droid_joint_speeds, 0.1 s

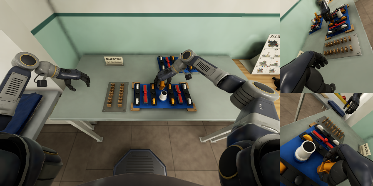R joints 36 75 -89 58 114 -74 -81, 543 -146 897, 1 1 -100, -10 99 1, 28, tips 15 22 124, 22 64 124, 4 67 125, -12 61 121, -28 88 110. L joints 72 68 -72 82 96 -83 -56, 475 342 972, 1 0 -100, -49 87 0, 60, tips 15 -10 124, 21 -85 126, 4 -85 125, -13 -85 122, -27 -87 109. Torso joints 594. Base. Head 0 55. Camera 100 1 1445, 58 0 -82, 0 -100 0

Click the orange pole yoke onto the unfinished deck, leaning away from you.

[0.04, 0.12, 0.08, 0.11, 0.01, -0.10, 0.13, 0.86, 0.000, 0.000, 0.000, 0.000, 0.000, 0.000, 0.000, 0.000, 0.000, 0.000, 0.000, 0.000, 0.000, 0.000, 0.000, 0.00, -0.01, -0.01, 0.00, -0.01, 0.01, -0.01, 0.37, 0.000, 0.000, 0.000, 0.000, 0.000, 0.000, 0.000, 0.000, 0.000, 0.000, 0.000, 0.000, 0.000, 0.000, 0.000, 0.001, 0.000, 0.000, 0.00, 0.00, 0.00]
